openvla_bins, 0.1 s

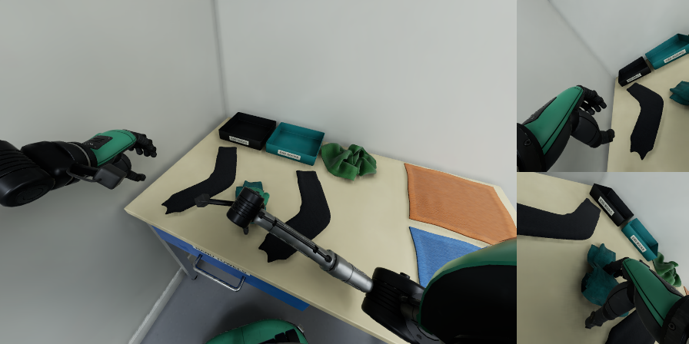R -28 129 582, -1 70 72, 14 -71 69, 96, tips 15 -11 123, 21 104 125, 4 105 126, -13 105 122, -28 103 103. L -266 -18 439, 1 38 92, -13 92 -38, 46, tips 15 -16 124, 21 -77 125, 4 -77 125, -12 -77 122, -27 -79 109. Base. Head -15 40. Camera 1331, 2 -71 -71

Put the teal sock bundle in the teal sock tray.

128 128 128 128 128 128 255 128 128 128 128 128 128 128 128 128 128 128 128 128 128 128 128 128 128 128 128 128 122 128 128 128 128 128 128 128 128 128 128 128 128 128 128 128 128 128 128 128 128
